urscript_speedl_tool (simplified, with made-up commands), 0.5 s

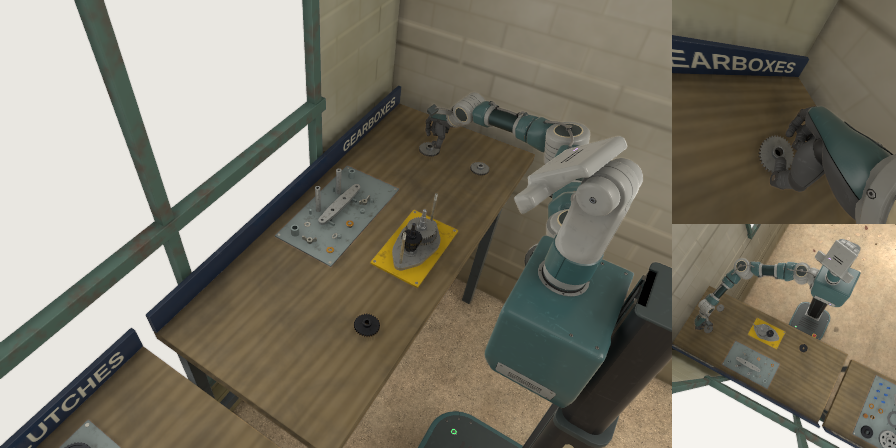R 305 1053 1348, -21 98 -5, -20 0 98, 21, tips 16 22 106, 17 72 107, 7 44 74, -10 40 66, -21 40 59. Base. Camera 1091, 0 73 68, 100 0 0

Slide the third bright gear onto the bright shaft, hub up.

speedl(in_tool([-0.004, 0.004, 0.009, -0.01, 0.00, 0.03]), a=5)
rq_move(199)
set_thumb([0.000, 0.000, 0.000])
set_index([0.000, 0.000, 0.000])
set_middle([0.000, 0.000, 0.000])
set_ring([0.000, 0.000, 0.000])
set_little([0.000, 0.000, 0.000])
set_base([0.000, 0.000, 0.000])
